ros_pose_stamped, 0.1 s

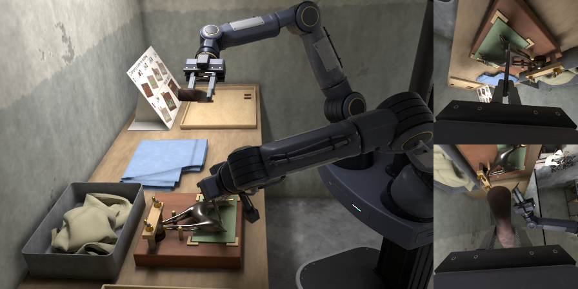R 600 -117 361, 43 79 -44, -88 48 0, 41. L 641 71 185, 13 -70 -70, 98 19 0, 10. Base. Camera 849 783 731, -27 -83 -49, -94 33 -5
right_pose: {position: {x: 0.6000, y: -0.1174, z: 0.3613}, orientation: {x: -0.434, y: 0.730, z: 0.270, w: 0.454}}
right_gripper: {position: 0.0406}
left_pose: {position: {x: 0.6410, y: 0.0710, z: 0.1851}, orientation: {x: 0.588, y: 0.709, z: -0.247, w: 0.300}}
left_gripper: {position: 0.0097}
base: {forward: 0.0000, left: 0.0000, turn_left: 0.000}

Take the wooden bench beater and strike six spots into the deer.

right_pose: {position: {x: 0.6000, y: -0.1174, z: 0.3617}, orientation: {x: -0.434, y: 0.729, z: 0.270, w: 0.455}}
right_gripper: {position: 0.0306}
left_pose: {position: {x: 0.6458, y: 0.0428, z: 0.1915}, orientation: {x: 0.544, y: 0.661, z: -0.326, w: 0.400}}
left_gripper: {position: 0.0000}
base: {forward: 0.0000, left: 0.0001, turn_left: 0.000}
